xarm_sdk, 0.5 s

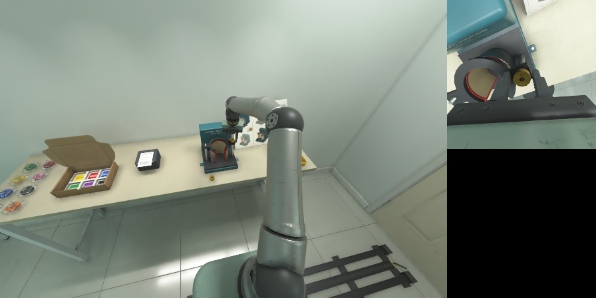R 675 -50 176, 0 0 -100, -29 -96 0, 38. Base. Head -11 43. Camera 14 133 742, 72 -14 -68, -20 -98 0
arm.set_servo_cartesian([675.3, -49.7, 175.9, -180.0, -0.3, -17.2])
arm.set_gripper_position(295)
base.move(0.0, 0.0, 0.0)
head.move(-11.4, 43.0)

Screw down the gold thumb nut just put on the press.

arm.set_servo_cartesian([675.1, -50.2, 175.2, -180.1, -0.3, -4.9])
arm.set_gripper_position(2)
base.move(0.0, -0.1, 0.0)
